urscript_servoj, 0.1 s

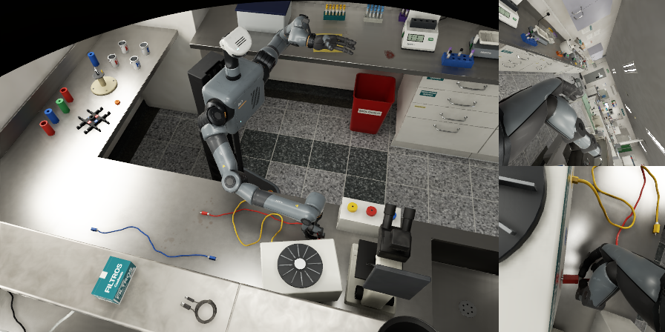R joints 50 42 -27 56 -132 91 2, 695 -309 71, 67 1 -74, -73 -13 -67, 0, tips 17 37 107, 25 53 109, 6 44 66, -13 41 58. L joints -27 70 78 144 -116 63 -32, 412 316 543, 88 -45 18, -48 -85 24, 96, tips 17 13 122, 29 -106 123, 6 -107 125, -18 -107 121. Torso joints 742. Base. Camera 887 -936 1520, -38 44 -82, 81 58 -7
servoj([0.8767, 0.7287, -0.4719, 0.9751, -2.2958, 1.5874, 0.0340]) # right
rq_move(255) # right
set_thumb([0.017, 0.037, 0.107]) # right
set_index([0.025, 0.053, 0.109]) # right
set_middle([0.006, 0.044, 0.066]) # right
set_ring([-0.013, 0.041, 0.058]) # right
servoj([-0.4724, 1.2183, 1.3650, 2.5074, -2.0296, 1.0998, -0.5580]) # left
rq_move(0) # left
set_thumb([0.017, 0.013, 0.122]) # left
set_index([0.029, -0.106, 0.123]) # left
set_middle([0.006, -0.107, 0.125]) # left
set_ring([-0.018, -0.107, 0.121]) # left
set_torso([0.742])
set_base([0.000, 0.000, 0.0000])

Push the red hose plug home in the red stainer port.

servoj([0.8934, 0.7298, -0.4709, 0.9300, -2.3076, 1.5658, 0.0077]) # right
set_thumb([0.020, 0.051, 0.099]) # right
set_index([0.023, 0.037, 0.098]) # right
set_middle([0.006, 0.045, 0.064]) # right
set_ring([-0.013, 0.042, 0.057]) # right
servoj([-0.4701, 1.2354, 1.3580, 2.5072, -2.0401, 1.1040, -0.5413]) # left
set_base([0.000, 0.000, -0.0004])
